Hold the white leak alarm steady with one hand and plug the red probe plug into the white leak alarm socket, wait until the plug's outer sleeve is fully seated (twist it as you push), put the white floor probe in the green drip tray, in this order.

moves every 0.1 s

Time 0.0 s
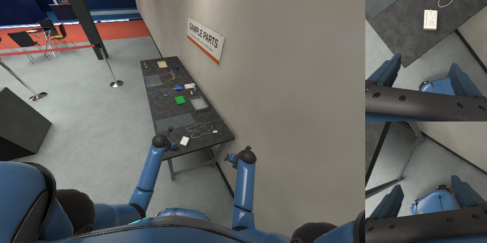C549 R583693333507596526587507450094e557651242 L481677355516590541588506453094e451651258

hold
B501499501
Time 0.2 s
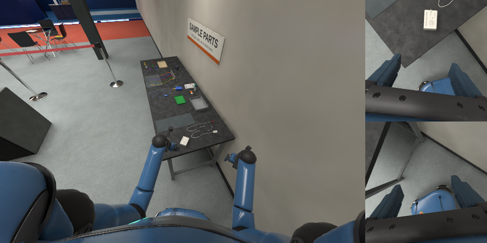C549 R583693333507596526587507450094e557651242 L481677355516590541588506453094e451651258

B505497505
B509493510
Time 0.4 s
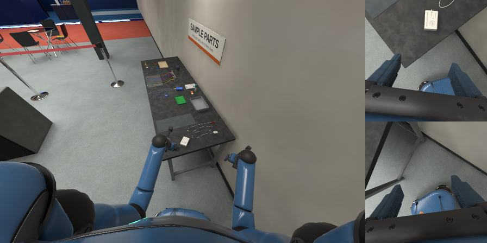C549 R583692333507596526587507450094e557651242 L482677355516590542588506453094e452651259

B514489515
B518486519
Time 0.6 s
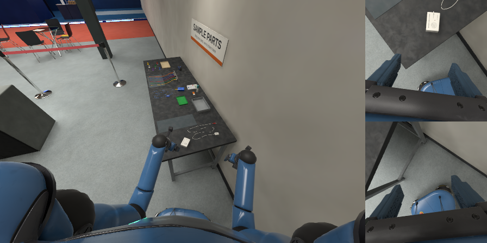C549 R583692333508596526587507450094e557651241 L482677355516590542588506453094e452651258

B523484523
B526481527
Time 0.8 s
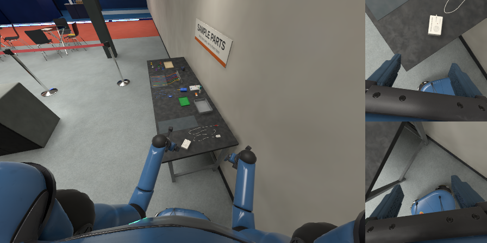C549 R582693333507596526587507450094e556651240 L481677355516590541588506453094e450651257

B530479531
B532477534
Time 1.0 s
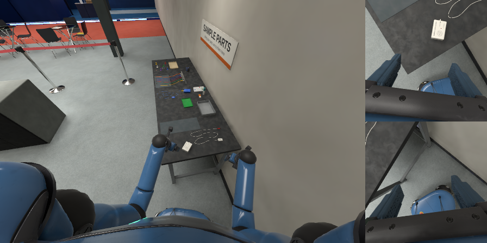C549 R583692333507596526587507450094e556651240 L481677355516590541588506453094e450651257

B535476537
B537474539
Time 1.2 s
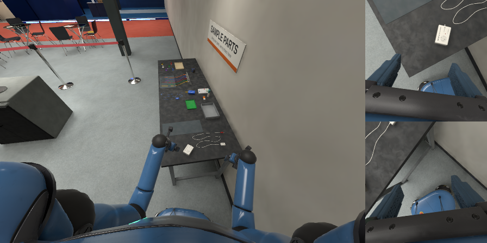C549 R583692333507596526587507450094e556651240 L481677355516590541588506453094e450651257

B539473540
B539472541
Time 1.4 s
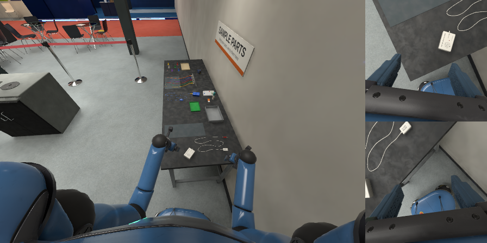C549 R583693333507596526587507450094e555651239 L481677355516590541588506453094e450651257

B540472541
B539473541
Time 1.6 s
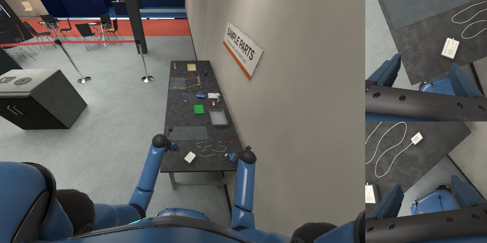C549 R582693333507596526587507450094e555651239 L481677355516590541588506453094e450651257

B538474540
B536474539
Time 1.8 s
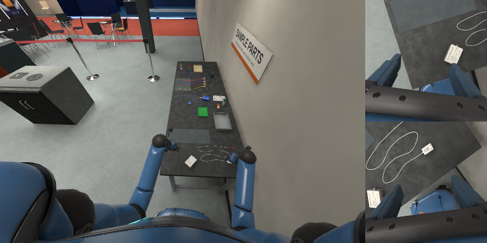C549 R582693333507596526587507450094e555651239 L481677355516590541588506453094e450651257

B535475537
B532477534
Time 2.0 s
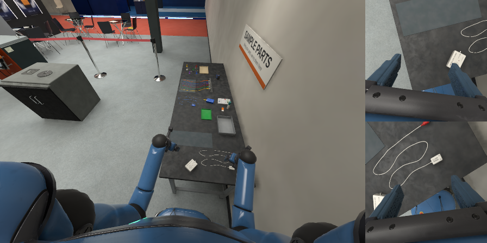C549 R582693333507596526587507450094e556651239 L481677355516590541588506453094e450651257

B529479530
B526481527
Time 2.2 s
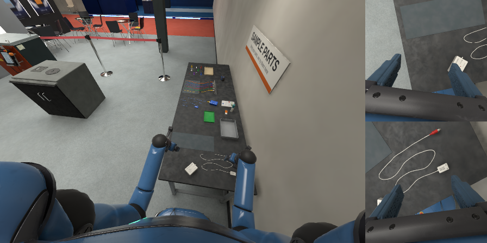C549 R582693333507596526587507450094e555651240 L481678355516590541588506453094e450651257

R499499499 B522484523
B518487519
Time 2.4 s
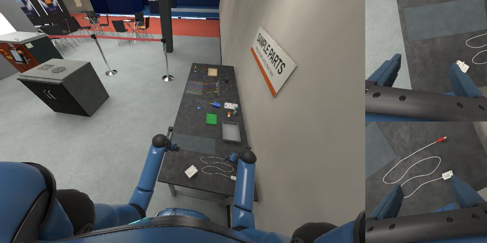C549 R582693332507596526587507450094e556651240 L481678355516590541588506453094e450651257

B513491514
B509494509
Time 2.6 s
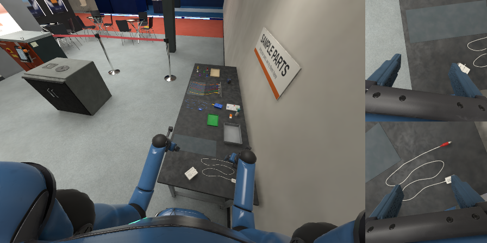C549 R582693332507596526587507450094e556651241 L481678355516590541588506453094e451651257

B504497504
hold
